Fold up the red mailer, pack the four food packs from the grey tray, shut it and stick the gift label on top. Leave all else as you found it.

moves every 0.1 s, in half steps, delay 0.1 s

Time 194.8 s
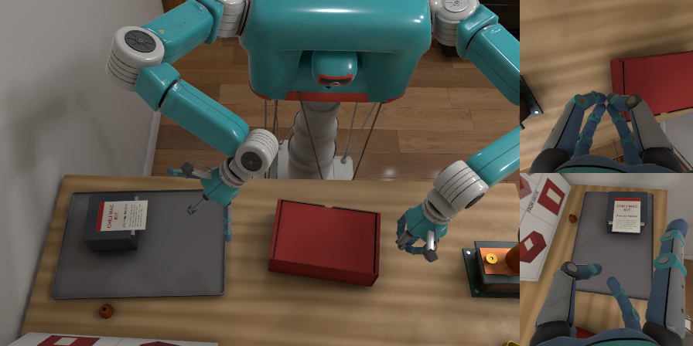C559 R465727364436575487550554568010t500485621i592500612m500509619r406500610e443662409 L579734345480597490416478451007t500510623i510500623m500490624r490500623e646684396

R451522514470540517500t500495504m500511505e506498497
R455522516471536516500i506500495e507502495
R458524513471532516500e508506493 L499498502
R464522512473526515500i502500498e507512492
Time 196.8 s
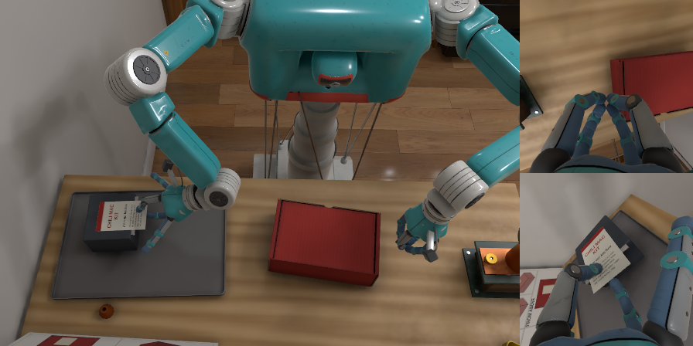C559 R434749371413549498549587501019t500484623i596500609m500516623r403500608e441673407 L579734345480597490416478451007t500510623i510500623m500490624r490500623e646684396

R492504502t500506500m500495500
R497500501t500506500m500494500
Rt500505500m500494500
Rt500506500m500494500
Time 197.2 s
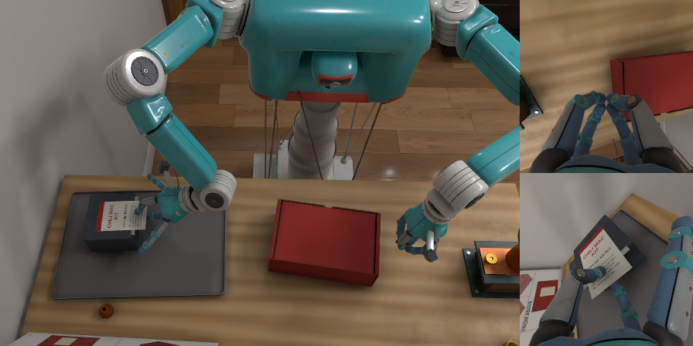C559 R433750370413549498549587501005t500492624i596500609m500510624r403500608e440673407 L579734345480597490416478451007t500510623i510500623m500490624r490500623e646684396

Rt500506499m500493499
Rt500502499m500495498
Rt500506496i498500502m500490494r503500502
R503492502t500510493i495500504m500484489r505500504
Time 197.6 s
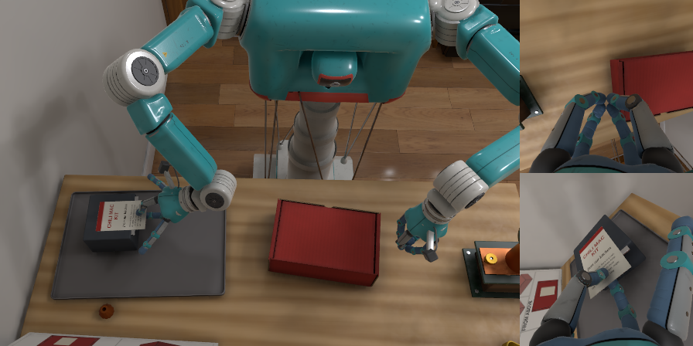C559 R433749370413549498549587501000t500494623i596500609m500506623r405500609e440673407 L579734345480597490416478451007t500510623i510500623m500490624r490500623e646684396

R508484502t500512492m500483489r505500504
R511476501i495500504r505500504
R512468502t500511493i495500504m500486491r505500504
R508464502i495500504m500487492r505500504
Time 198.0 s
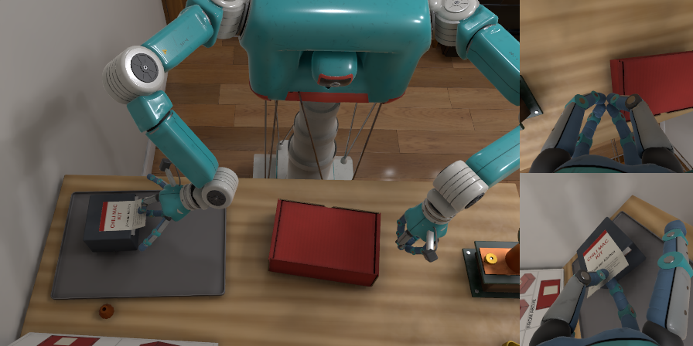C559 R435745371413549498549587501000t500495622i590500614m500504622r410500613e440671408 L579734345480597490416478451007t500510623i510500623m500490624r490500623e646684396

R503462502i494500504r506500504
R503454502i494500504r506500504
R505450503i495500503r506500503e500466512
R503456502i495500503r506500503
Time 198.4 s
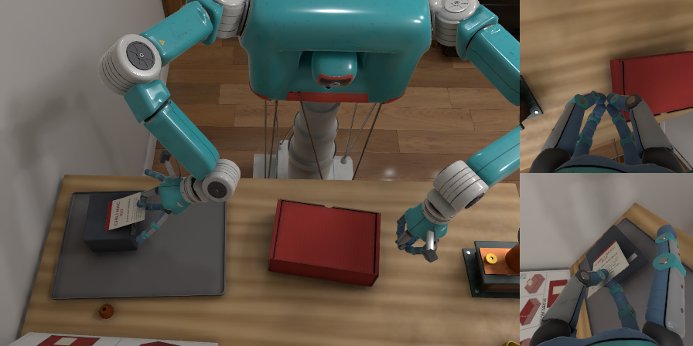C559 R435736371413550498550587501000t500495622i584500618m500504622r417500618e440665410 L579734345480597490416478451007t500510623i510500623m500490624r490500623e646684396

R502466501r506500503
R500482500
Ri497500501r504500502
hold
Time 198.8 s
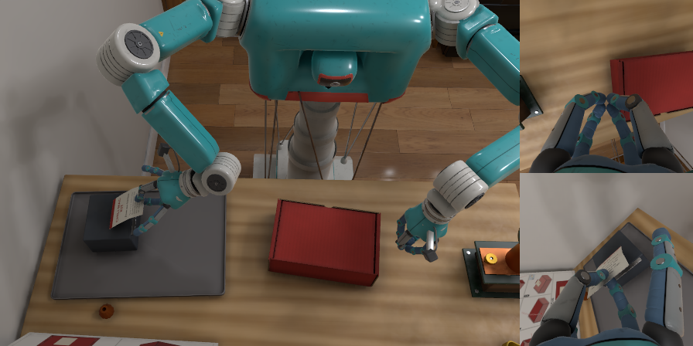C559 R436732370413550498550587501000t500495622i580500620m500504622r422500620e439662411 L579734345480597490416478451007t500510623i510500623m500490624r490500623e646684396

hold
R528480499498488499500t500511493i497500501r502500501
R557462497498478499500
R571456496499474497500 L503496502
